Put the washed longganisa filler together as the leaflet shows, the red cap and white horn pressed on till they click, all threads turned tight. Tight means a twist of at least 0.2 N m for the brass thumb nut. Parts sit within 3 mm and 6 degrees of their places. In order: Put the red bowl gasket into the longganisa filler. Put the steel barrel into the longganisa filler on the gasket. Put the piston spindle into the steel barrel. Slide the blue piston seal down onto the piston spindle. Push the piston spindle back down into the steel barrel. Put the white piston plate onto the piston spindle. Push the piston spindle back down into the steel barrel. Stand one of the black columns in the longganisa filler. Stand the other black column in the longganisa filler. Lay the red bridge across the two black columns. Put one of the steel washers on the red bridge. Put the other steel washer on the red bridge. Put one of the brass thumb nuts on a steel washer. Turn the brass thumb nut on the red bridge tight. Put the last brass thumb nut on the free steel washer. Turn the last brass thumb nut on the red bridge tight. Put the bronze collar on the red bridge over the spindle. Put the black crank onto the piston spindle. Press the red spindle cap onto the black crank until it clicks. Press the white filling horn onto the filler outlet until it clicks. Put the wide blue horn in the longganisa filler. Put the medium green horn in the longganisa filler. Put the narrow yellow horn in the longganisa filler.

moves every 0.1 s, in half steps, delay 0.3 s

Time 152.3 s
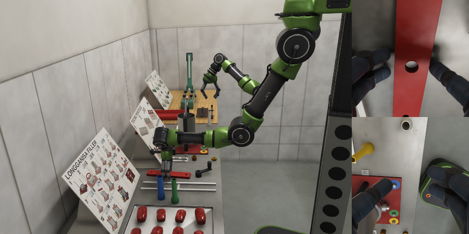C521 R549635689502600497600498506041t500470645i512528646m488528646e619617635 L482688553500600500521500598042t500530646i512470647m488471646e561620514

Li500505500m500499500
Lt500493498i500504499m500504499
Lt500486496i500507498m500508498
Lt500481494i500511497m500513497
Lt500483495i500512497
L502494500i500513497m500513497
L502488500
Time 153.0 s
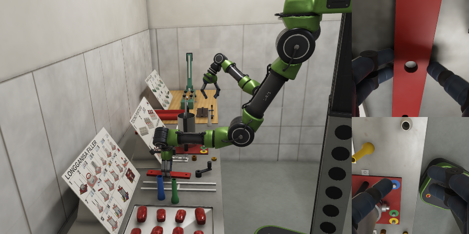C521 R549635689502600497600498506041t500470645i512528646m488528646e619617635 L482688553500600500521500598036t500527645i512474646m488474646e561620514

L502480500
L500476498
L502480498
L502486498
R502498498
hold
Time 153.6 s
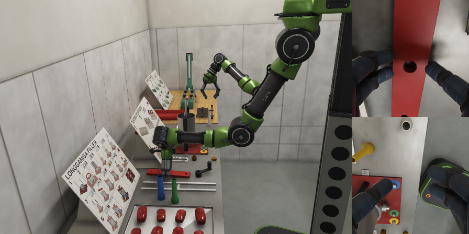C521 R549635689502600497600498506041t500470645i512528646m488528646e619617635 L481686554500600500521500598035t500526645i512474647m488474647e561620513

hold
L504478484498510508500
L506458472498522516500
L511434464496538530500
L514420468493550540500
L516414482493560546500
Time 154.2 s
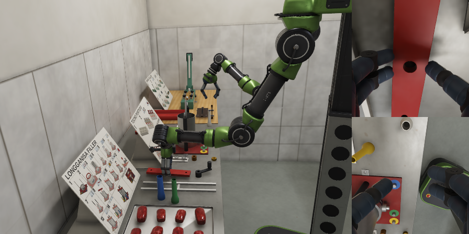C521 R549635689502600497600498506041t500470645i512528646m488528646e619617635 L482684553498600500523500597035t500526645i512474647m488474647e563621513

L518416498491566548500
L518422514491568548500
L518428526491570548500
L517434536491570548500
L515436542491570546500
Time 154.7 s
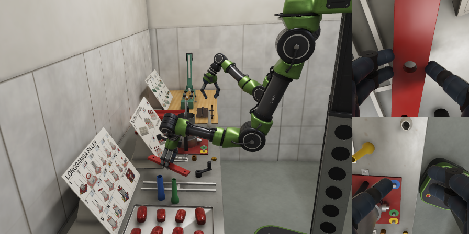C521 R549635689502600497600498506041t500470645i512528646m488528646e619617635 L483671548474597501551513585035t500526645i512474647m488474647e572624510

L515440546489570546500
L513442548489572544500
L513446552489572544500
L513446554489574542500
L513448554489574540500
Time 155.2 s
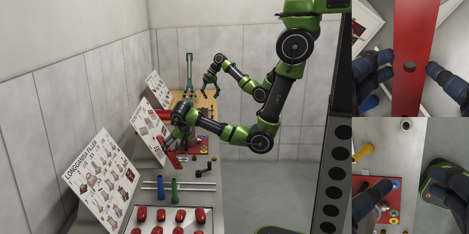C521 R549635689502600497600498506041t500470645i512528646m488528646e619617635 L485658556448584515576539552035t500526645i512474647m488474647e580627510

L511450556487574540500
L509450556487574540500
L509452558485574538500
L509452558485574538500
L509452558483576536500
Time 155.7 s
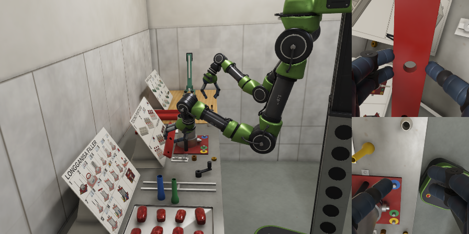C521 R549635689502600497600498506041t500470645i512528646m488528646e619617635 L487646568439568540575566504035t500526645i512474647m488474647e582627512

L509452560483576536500
L509452560481576536500
L511454560481576536500
L511454560479576534500
L511452560479576534500
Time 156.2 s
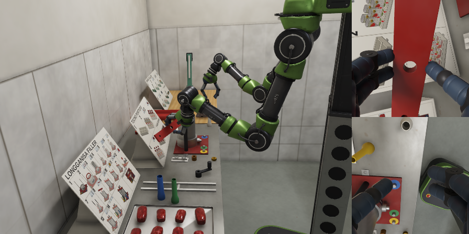C521 R549635689502600497600498506041t500470645i512528646m488528646e619617635 L489638579448560561552579467035t500526645i512474647m488474647e579626514

L511454562478574532500
L513454562476574532500
L513454564476574532500
L515454564474574532500
L517454564472574530500
